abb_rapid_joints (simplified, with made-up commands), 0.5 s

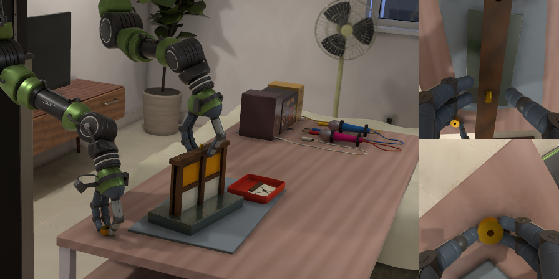R joints 2 3 73 -23 -42 -144, 525 -263 19, -2 1 -100, -90 44 2, 23, tips 0 -20 144, 12 20 146, -12 20 146. L joints -28 29 66 -17 -60 -152, 642 -40 187, -3 1 -100, 100 -6 -3, 38, tips 0 28 145, 12 -27 147, -12 -27 146. Torso joints 843. Base. Camera 1440 -1504 700, -45 85 -28, 87 48 6
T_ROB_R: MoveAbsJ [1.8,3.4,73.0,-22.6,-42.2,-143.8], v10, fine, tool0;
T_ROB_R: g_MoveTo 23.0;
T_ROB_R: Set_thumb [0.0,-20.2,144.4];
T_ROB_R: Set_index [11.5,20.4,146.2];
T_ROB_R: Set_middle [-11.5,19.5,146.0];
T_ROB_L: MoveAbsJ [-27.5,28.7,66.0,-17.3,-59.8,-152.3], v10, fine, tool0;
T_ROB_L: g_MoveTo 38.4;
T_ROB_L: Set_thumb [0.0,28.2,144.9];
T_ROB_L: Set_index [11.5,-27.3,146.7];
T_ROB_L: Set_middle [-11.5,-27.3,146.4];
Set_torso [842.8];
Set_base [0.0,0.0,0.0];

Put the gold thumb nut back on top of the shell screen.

T_ROB_R: MoveAbsJ [1.7,1.4,82.4,-20.0,-49.2,-147.5], v80, fine, tool0;
T_ROB_R: g_MoveTo 7.2;
T_ROB_R: Set_thumb [0.0,-10.6,141.4];
T_ROB_R: Set_index [11.5,11.0,143.1];
T_ROB_R: Set_middle [-11.5,11.7,143.9];
T_ROB_L: MoveAbsJ [-26.9,27.3,75.9,-16.3,-68.1,-154.7], v80, fine, tool0;
T_ROB_L: g_MoveTo 39.1;
T_ROB_L: Set_thumb [0.0,29.0,145.9];
T_ROB_L: Set_index [11.5,-27.5,146.6];
T_ROB_L: Set_middle [-11.5,-27.6,146.3];
Set_base [0.1,-0.1,0.0];
